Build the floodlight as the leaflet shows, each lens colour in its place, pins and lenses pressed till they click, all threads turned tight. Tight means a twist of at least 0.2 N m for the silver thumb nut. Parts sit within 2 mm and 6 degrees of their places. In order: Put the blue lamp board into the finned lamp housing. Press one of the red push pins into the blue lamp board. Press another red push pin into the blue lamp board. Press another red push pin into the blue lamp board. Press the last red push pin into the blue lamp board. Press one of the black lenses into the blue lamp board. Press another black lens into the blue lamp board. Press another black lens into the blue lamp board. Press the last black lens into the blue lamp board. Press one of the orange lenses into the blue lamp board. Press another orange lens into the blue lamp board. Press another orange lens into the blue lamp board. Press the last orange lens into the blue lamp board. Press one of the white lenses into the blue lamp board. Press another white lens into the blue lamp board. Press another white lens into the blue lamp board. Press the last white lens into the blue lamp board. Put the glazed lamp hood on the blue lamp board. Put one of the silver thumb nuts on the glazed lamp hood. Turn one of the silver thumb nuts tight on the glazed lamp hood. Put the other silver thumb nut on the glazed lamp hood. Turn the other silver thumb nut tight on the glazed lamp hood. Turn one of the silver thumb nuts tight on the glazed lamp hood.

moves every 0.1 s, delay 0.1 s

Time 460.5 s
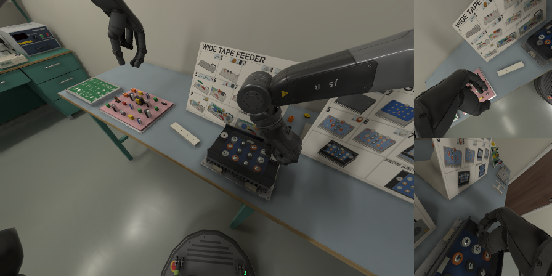C550 R550596305500600500587500451016t510532623i524562624m506565625r490543556l478542551e586514283 L446543348474591466454458422023t515472624i523434625m507434626r490459566l479460559e404522291 E504542

hold
Rt509516495i498494498m499490496
Rt499500500i500499500m500499500
Rt500499500i500501500m500501500
R500498498t500499500i500502500m500501500
Rt501499500i500503500m500502500
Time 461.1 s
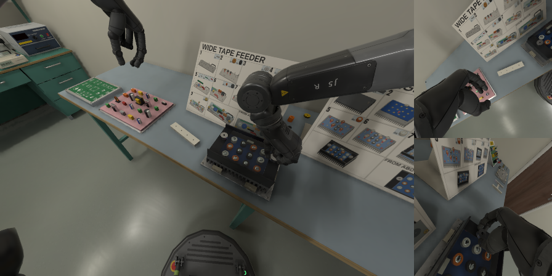C550 R550596305500600500587500450019t508530623i525562625m506566626r490543556l478542551e586514283 L446543348474591466454458422023t515472624i523434625m507434626r490459566l479460559e404522291 E504542

R500499499t501498500i500503500m500503500
Rt503491500i500508500m500507499r500498504l500499501
Rt505492501i499508501m500504500r500499503l500498505
Ri499505501r500498507l500499504
Ri499501500l500499503
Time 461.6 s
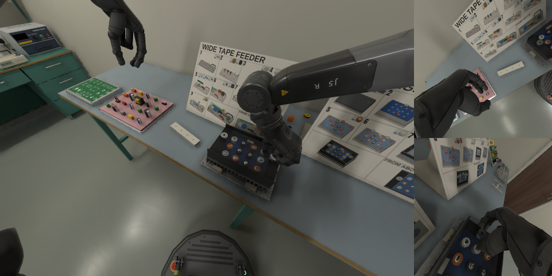C550 R550596305500600500587500450033t511523624i525571625m506572625r490542559l478540553e586514283 L446543348474591466454458422023t515472624i523434625m507434626r490459566l479460559e404522291 E504542

Rt502500500r500500504l500500502
Rr500500502
Rr500500502l501500502
hold
Rr500500502l500500502
Rl500500502
hold
R501498499t500497500i500503500m500503499
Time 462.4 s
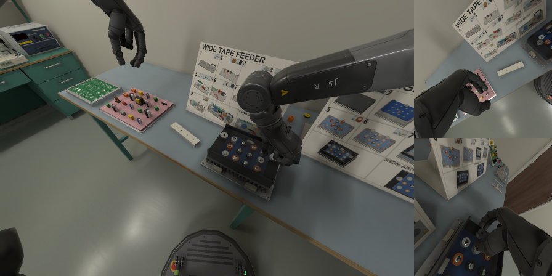C550 R550596305500600500587500450035t515521624i524572625m506572626r490541566l478540559e586514283 L446543348474591466454458422023t515472624i523434625m507434626r490459566l479460559e404522291 E504542

R501496499t500494500i500506500m500506499
R500494499m500505500
R500490499e498493496
R500484498500499500500
R499474496500495500500
